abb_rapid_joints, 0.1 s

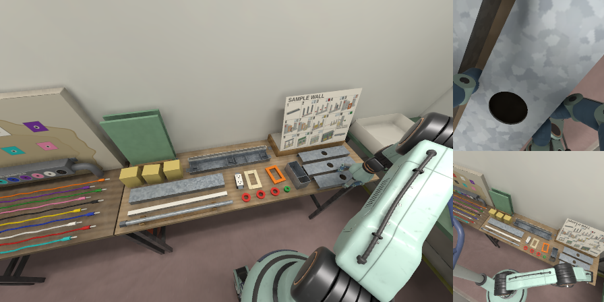R joints 59 57 82 22 39 104, 325 -491 22, 16 6 -99, -99 2 -15, 50, tips 0 -52 146, 10 21 140, -11 21 140. Torso joints 311. Base. Head -12 50. Camera 45 194 759, 63 -13 -77, -21 -98 0
MoveAbsJ [59.0,57.0,81.7,22.3,39.1,104.3], vmax, fine, tool0;
g_MoveTo 50.4;
Set_thumb [0.0,-52.1,146.3];
Set_index [10.2,21.4,140.3];
Set_middle [-10.7,21.3,140.2];
Set_torso [310.6];
Set_base [0.0,0.0,0.0];
Set_head [-11.9,50.1];

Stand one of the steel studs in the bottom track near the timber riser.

MoveAbsJ [59.3,55.4,82.8,22.4,39.7,104.0], vmax, fine, tool0;
g_MoveTo 35.5;
Set_thumb [0.0,-11.1,134.4];
Set_index [-0.5,-1.5,129.4];
Set_middle [0.1,-1.6,129.4];
